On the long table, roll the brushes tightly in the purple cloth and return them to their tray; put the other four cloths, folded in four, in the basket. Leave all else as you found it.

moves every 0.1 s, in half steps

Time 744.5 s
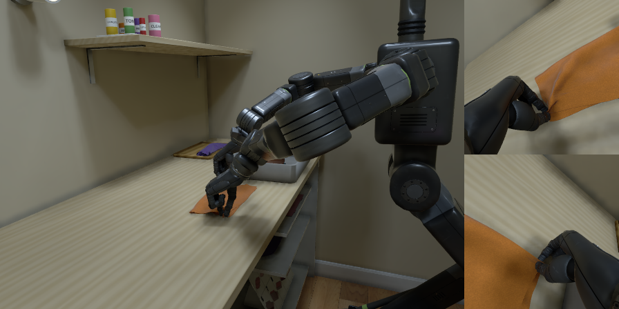C514 R494596535510599489408514536000t516549622i516563624m507545562r490543556l478542551e568519583 L492598469502600509597500476000t516461625i517448626m507456567r490460560l479460554e533525385

Lm500500497r500499497l500499498
Lm500500497l500499498
L503498501
L503492501m500499498r499499499l500499499
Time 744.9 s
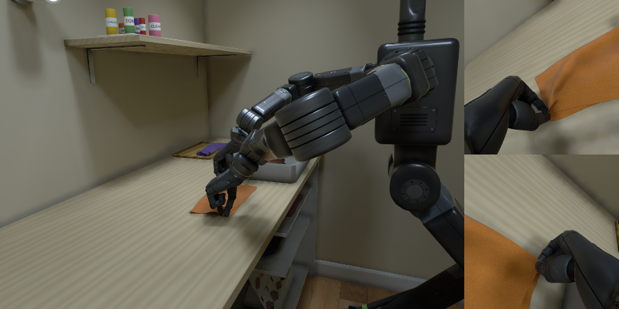C514 R494596535510599489408514536000t516549622i516563624m507545562r490543556l478542551e568519583 L493598469503600509597500476000t516461625i517448626m507456564r490459557l478459552e533525385

L504486498
L504478498m500499499r500499499
L506476499r500499499
L509474500499502498500
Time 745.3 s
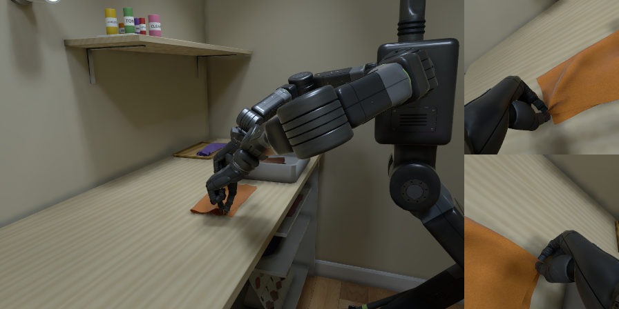C514 R494596535510599489408514536000t516549622i516563624m507545562r490543556l478542551e568519583 L493595468502600509597500476000t516461625i517448626m507455563r490458556l478458551e533524384

L510474498498504496500r500499499
L514484498499506492500
L519496498497508488500
L518508501497508488500e496492502
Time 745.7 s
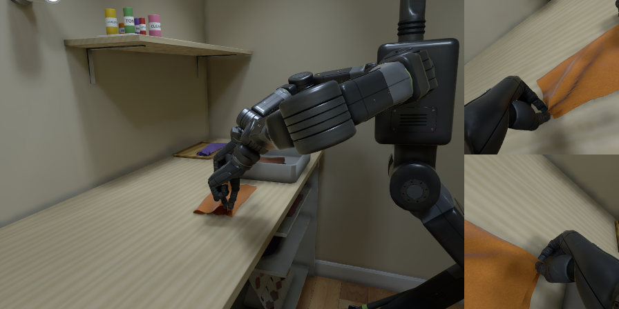C514 R494596535510599489408514536000t516549622i516563624m507545562r490543556l478542551e568519583 L496592467509599507596493472000t516461625i517448626m507455563r490457556l478458551e534522383

L512514502498506494500e495496504
L508518503499504498500
L505516502500504500500
L505510502
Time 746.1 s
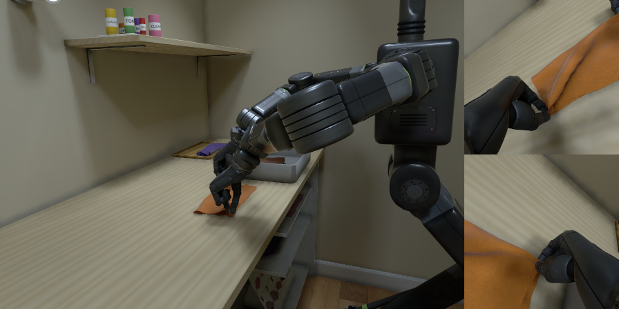C514 R494596535510599489408514536000t516549622i516563624m507545562r490543556l478542551e568519583 L497596468511599506594491468000t516461625i517448626m507455563r490457556l478458551e533522383

L503502501
hold
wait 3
L501488502499500498500
L499478503498500496500
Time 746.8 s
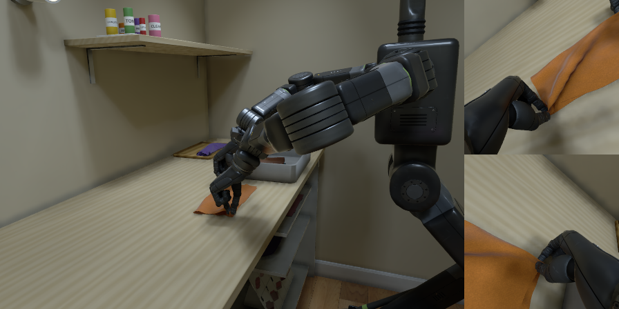C514 R494596535510599489408514536000t516549622i516563624m507545562r490543556l478542551e568519583 L497596468511599506594491468000t516461625i517448626m507455563r490457556l478458551e533522383

L497472503498500494500
L495470504498500494500
L494466507498502494500
L493464509497502493500
